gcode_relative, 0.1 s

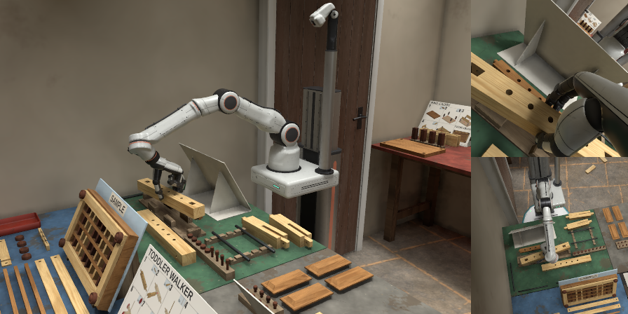R 627 -105 882, 0 1 -100, -99 -15 0, 49, tips 22 31 176, 34 102 177, 9 102 178, -15 61 80, -31 60 72. Base. Camera 1351 1583 1595, -52 -81 -29, -84 54 0

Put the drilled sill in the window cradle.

G91 G1 X-2.2 Y-4.7 Z-8.6 A-0.4 B-0.2 C-2.0 S34.4
